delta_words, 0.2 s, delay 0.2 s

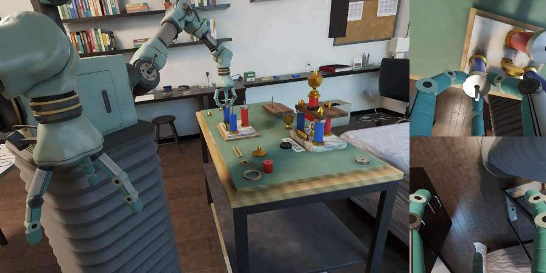R -214 230 329, 0 100 0, 64 0 77, 142, tips 0 -82 147, 71 41 147, -71 41 147. L 79 315 1215, 0 100 0, 78 0 -62, 36, tips 0 25 146, 23 -13 146, -23 -14 146. Base. Camera 463, -4 37 93, 99 10 0

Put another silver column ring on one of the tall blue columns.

R right 0 L up 13 open 9t500505500i504497500m496498500 B500500500
